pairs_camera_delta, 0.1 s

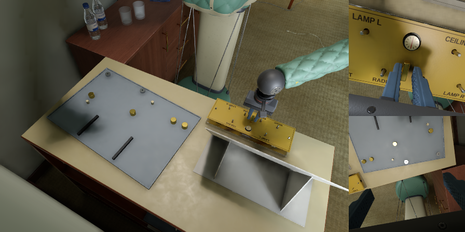R -223 -373 623, -1 57 82, -85 -44 30, 110. L 326 5 930, -1 58 81, -88 -39 27, 18. Camera 1660, 1 -58 -82

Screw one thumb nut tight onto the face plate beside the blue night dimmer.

R: position x=+0 y=-1 z=+0 | L: position x=-12 y=-14 z=-12 rotation rx=+0.1 ry=-0.2 rz=-0.2 grip=+20
